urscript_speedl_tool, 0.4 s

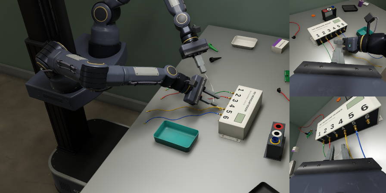R 173 1133 1325, 82 56 -8, -41 50 -77, 22. L 135 1048 1420, 30 60 -74, -93 0 -38, 0. Camera 1179, -6 63 77, 100 10 0

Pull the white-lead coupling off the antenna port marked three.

speedl(in_tool([0.002, 0.003, -0.018, 0.00, 0.00, 0.00]), a=5) # right
rq_move(204) # right
speedl(in_tool([0.012, -0.003, -0.008, -0.02, 0.00, 0.01]), a=5) # left
rq_move(255) # left
